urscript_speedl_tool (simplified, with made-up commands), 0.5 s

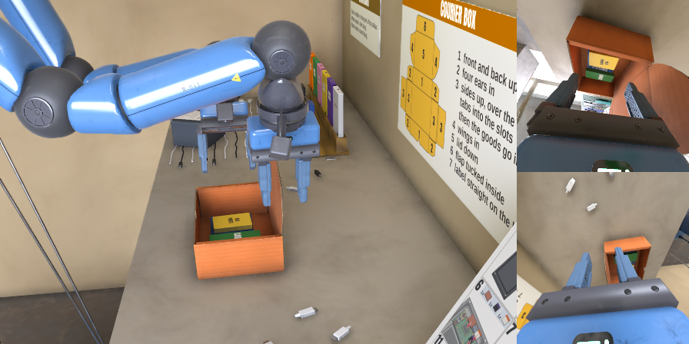R 16 366 760, -2 98 18, -99 0 -11, 44. L -86 430 1038, 5 82 -56, 99 3 13, 85. Base. Camera 557, -2 40 92, 100 6 0

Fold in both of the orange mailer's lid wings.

right: speedl(in_tool([0.000, 0.000, 0.000, 0.00, 0.00, 0.00]), a=5)
right: rq_move(137)
left: speedl(in_tool([0.113, 0.100, -0.200, -0.03, 0.38, 0.07]), a=5)
left: rq_move(131)
set_base([0.000, 0.000, 0.000])
